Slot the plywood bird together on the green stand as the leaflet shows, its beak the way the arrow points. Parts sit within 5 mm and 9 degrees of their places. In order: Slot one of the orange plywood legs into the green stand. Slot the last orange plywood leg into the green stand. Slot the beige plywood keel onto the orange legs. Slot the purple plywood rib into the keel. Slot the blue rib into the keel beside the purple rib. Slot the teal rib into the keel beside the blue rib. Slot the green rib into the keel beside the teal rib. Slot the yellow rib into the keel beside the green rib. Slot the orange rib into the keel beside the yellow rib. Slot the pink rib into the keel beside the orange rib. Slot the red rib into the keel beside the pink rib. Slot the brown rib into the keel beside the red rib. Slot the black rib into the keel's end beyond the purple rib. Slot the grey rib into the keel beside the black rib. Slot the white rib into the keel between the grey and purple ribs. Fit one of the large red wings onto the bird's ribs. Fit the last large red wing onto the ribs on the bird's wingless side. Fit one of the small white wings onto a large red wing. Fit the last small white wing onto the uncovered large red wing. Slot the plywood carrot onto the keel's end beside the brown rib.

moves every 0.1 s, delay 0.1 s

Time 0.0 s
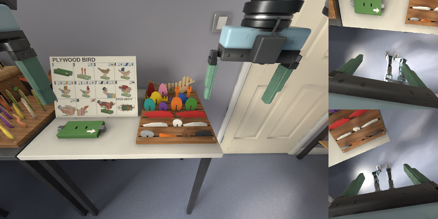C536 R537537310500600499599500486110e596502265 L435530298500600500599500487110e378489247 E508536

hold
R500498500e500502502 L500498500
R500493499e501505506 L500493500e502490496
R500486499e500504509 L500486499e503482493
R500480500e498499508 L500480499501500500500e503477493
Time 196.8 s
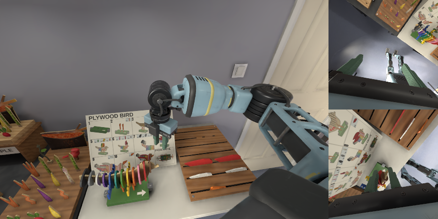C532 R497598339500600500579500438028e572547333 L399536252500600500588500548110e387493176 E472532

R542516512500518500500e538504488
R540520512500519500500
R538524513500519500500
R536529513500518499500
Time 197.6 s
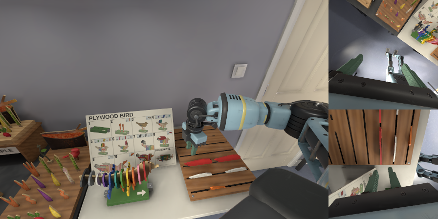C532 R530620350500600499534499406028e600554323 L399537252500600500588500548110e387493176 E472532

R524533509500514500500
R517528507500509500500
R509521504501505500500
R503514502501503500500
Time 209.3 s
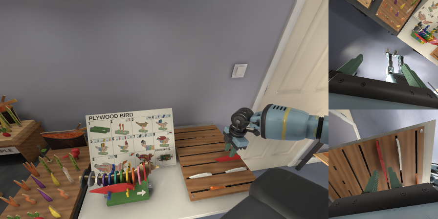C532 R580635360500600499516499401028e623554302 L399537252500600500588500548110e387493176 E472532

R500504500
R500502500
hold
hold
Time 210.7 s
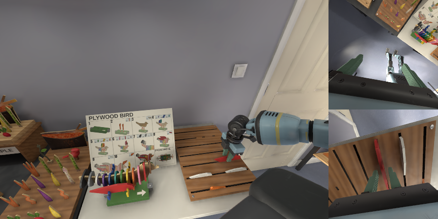C532 R580644360501600500515500401028e621556305 L399537252500600500588500548110e387493176 E472532

hold
R499500500500500500472
hold
hold
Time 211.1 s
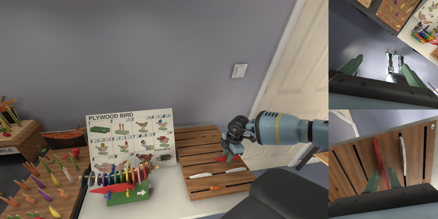C532 R579644360501600500515500401021e621556305 L399537252500600500588500548110e387493176 E472532

hold
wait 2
R500499500
R500494500
R500489500
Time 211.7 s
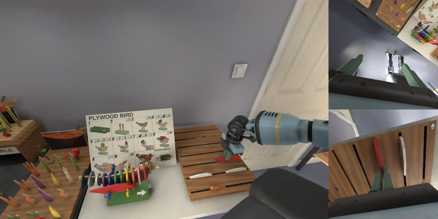C532 R579644360501600500515500401005e621556305 L399537252500600500588500548110e387493176 E472532

R501485500
R499483499
R491476498
R482471496
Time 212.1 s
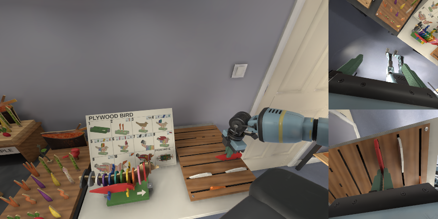C532 R579638360501600500515500401005e622555303 L399537252500600500588500548110e387493176 E472532

R470470492501500500500
R459472489e492496510
R452477488501500500500e487496516
R451481488501500501500e483497519
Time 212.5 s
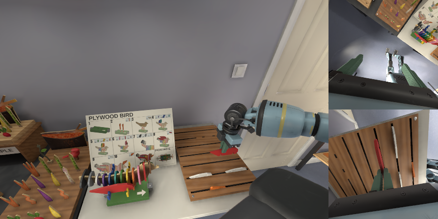C532 R567626357501600501516501401005e621553305 L399537252500600500588500548110e387493176 E472532

R450485487501500501500
R449485487
R450487487501500500500
R449486487502500500500
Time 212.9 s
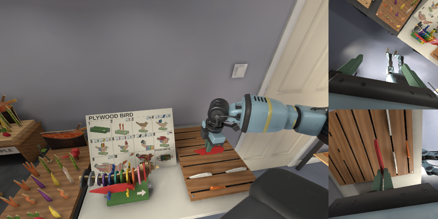C532 R545618351500600503515503401005e612552314 L399537252500600500588501548110e387493176 E472532

R449486487
R449486487501500501500e463495523
R450486487501500501500
R450486487501500501500
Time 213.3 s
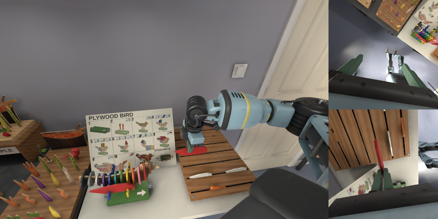C532 R523612346500600505515505401005e597552324 L399537252500600500588501548110e387493176 E472532

R449486487501500501500
R449486487502500501500
R450486487e452492512
R450486487501500500500e450490509
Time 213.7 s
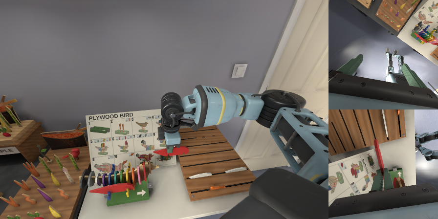C532 R501606340499600507515507401005e578550332 L399537252500600500588501548110e387493176 E472532

R450486487501500500500
R449487487502500501500
R449487487
R449488487
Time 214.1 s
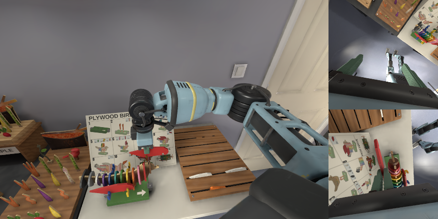C532 R479600334499600509515509402005e556547335 L399537252500600500588501548110e387493176 E472532

R449494488501500500500
R450502489502499500500
R457513492502499501500
R467522495
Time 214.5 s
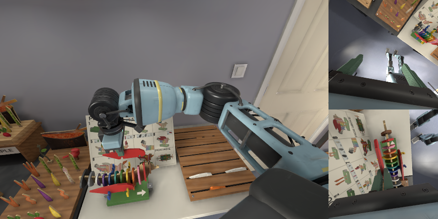C532 R457598329499599511515511402005e534545331 L399537252500600500588501548110e387493176 E472532

R481525499
R492523501
R498517502
R499513502
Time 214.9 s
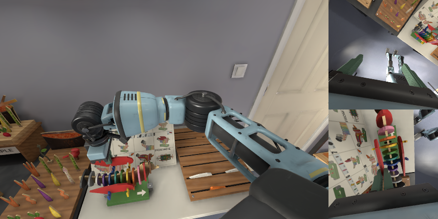C532 R447607328498599512516512402005e525550328 L399537252500600500588501548110e387493176 E472532

R500508501
R500505501
hold
R500502500
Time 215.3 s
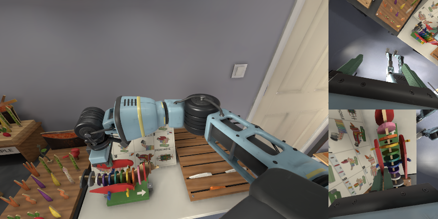C532 R447611329498599512516512402005e524552328 L399537252500600500588500548110e387493176 E472532

hold
R500500500
hold
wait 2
R500501502499501500500
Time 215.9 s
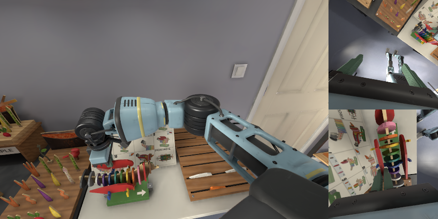C532 R447612329498599512516512402005e524553328 L399537252500600500588500548110e387493176 E472532

R499501504497500499500
R499502504495500499500
R499504504496500500500
R499507503498500500500
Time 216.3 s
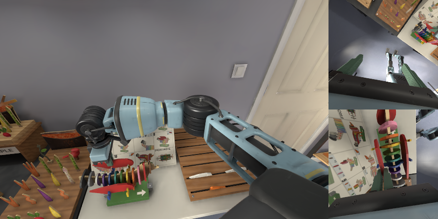C532 R446612330499600508515508401005e524553328 L399537252500600500588500548110e387493176 E472532

R499510502
R499511501
R500511501
R500510500
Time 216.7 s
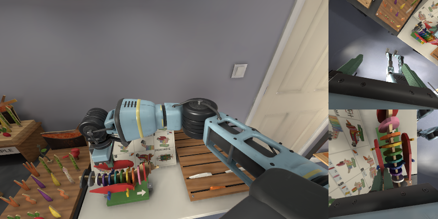C532 R446616331499600506515506401005e523556327 L399537252500600500588500548110e387493176 E472532

R500509500
R500507501499500500500
R500505501498500500500
R500504501498500499500
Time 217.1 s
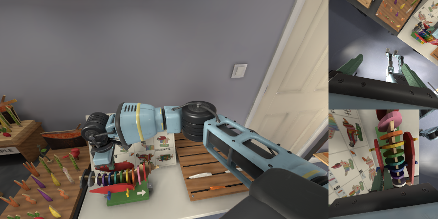C532 R446620331499600505515505401005e523558327 L399537252500600500588500548110e387493176 E472532

R500503501498500499500
R500503501498500500500
R499502501498500500500
R500502502498500499500
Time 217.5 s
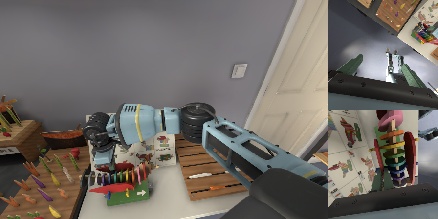C532 R446622331500600502515502401005e523559327 L399537252500600500588500548110e387493176 E472532

hold
R500501500499500500500
hold
hold
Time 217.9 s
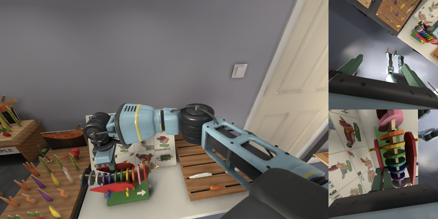C532 R446622332501600500515500401005e522560326 L399537252500600500588500548110e387493176 E472532

hold
R499500500500500500510
R499500500500500500505
R500500500
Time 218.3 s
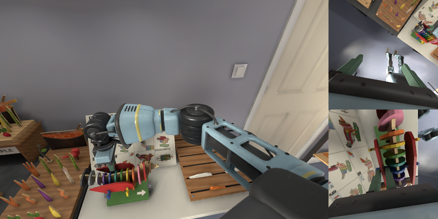C532 R446622332500600500515500401015e522560326 L399537252500600500588500548110e387493176 E472532

hold
R500495500
R500485500
R500476500
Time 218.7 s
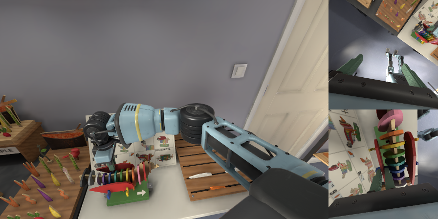C532 R446621332500600500515499401010e522559326 L399537252500600500588500548110e387493176 E472532

R502473500
R509469501
R522465502
R537469503
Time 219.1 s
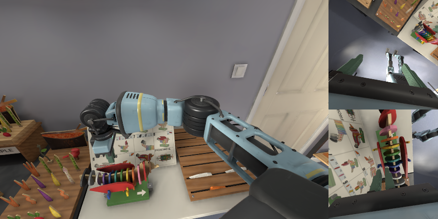C532 R449608332500600500515500401010e524553328 L399537252500600500588500548110e388493176 E472532

R549480503e548487515
R555493504500500500518
R557501505
R557505504
